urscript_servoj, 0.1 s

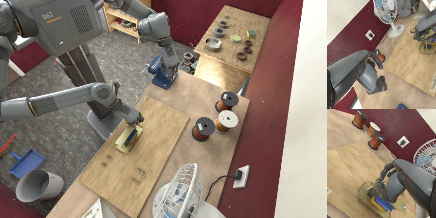R joints 47 52 -74 117 21 -61 66, 536 -48 109, 6 -3 -100, 93 37 5, 0, tips 16 34 107, 25 56 109, 6 45 63, -14 43 56. L joints 12 50 -16 135 39 -85 32, 505 207 231, 0 0 -100, -97 26 0, 9, tips 17 -28 108, 26 -65 109, 6 -43 74, -13 -40 67. Torso joints 787. Camera 840 -206 790, -32 40 -86, 72 69 5
servoj([0.8195, 0.9095, -1.2911, 2.0486, 0.3640, -1.0637, 1.1565]) # right
rq_move(254) # right
set_thumb([0.016, 0.034, 0.107]) # right
set_index([0.025, 0.056, 0.109]) # right
set_middle([0.006, 0.045, 0.063]) # right
set_ring([-0.014, 0.043, 0.056]) # right
servoj([0.2141, 0.8743, -0.2731, 2.3545, 0.6869, -1.4812, 0.5635]) # left
rq_move(230) # left
set_thumb([0.017, -0.028, 0.108]) # left
set_index([0.026, -0.065, 0.109]) # left
set_middle([0.006, -0.043, 0.074]) # left
set_ring([-0.013, -0.040, 0.067]) # left
set_torso([0.787])

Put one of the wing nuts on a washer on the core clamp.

servoj([0.7847, 0.7596, -1.2695, 2.0026, 0.2552, -1.4115, 1.4747]) # right
set_thumb([0.019, 0.042, 0.104]) # right
set_index([0.025, 0.047, 0.104]) # right
set_ring([-0.013, 0.043, 0.056]) # right
servoj([0.2141, 0.8736, -0.2750, 2.3510, 0.6856, -1.4783, 0.5623]) # left
set_index([0.025, -0.064, 0.109]) # left
set_ring([-0.013, -0.040, 0.066]) # left
